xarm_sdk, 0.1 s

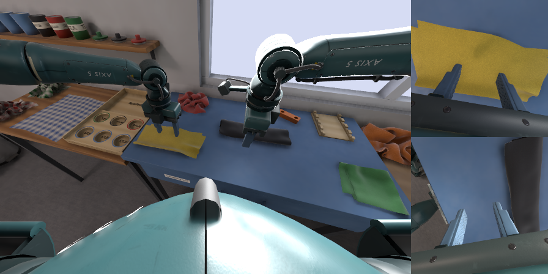R 371 -120 915, 9 -2 -100, 96 -25 9, 45. L 460 140 841, -1 1 -100, -26 -97 -1, 59. Base. Head 0 49. Camera 107 0 1210, 66 0 -75, 0 -100 0
right.set_servo_cartesian([370.9, -120.1, 914.7, 174.9, -0.4, 75.3])
right.set_gripper_position(345)
left.set_servo_cartesian([459.5, 139.6, 841.2, -179.4, 0.5, -14.9])
left.set_gripper_position(456)
base.move(0.0, 0.0, 0.0)
head.move(0.1, 48.8)

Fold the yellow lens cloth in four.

right.set_servo_cartesian([370.9, -120.0, 914.8, 174.9, -0.4, 75.3])
left.set_servo_cartesian([458.5, 139.6, 825.2, -179.4, 0.3, -15.0])
base.move(-0.1, -0.1, 0.0)
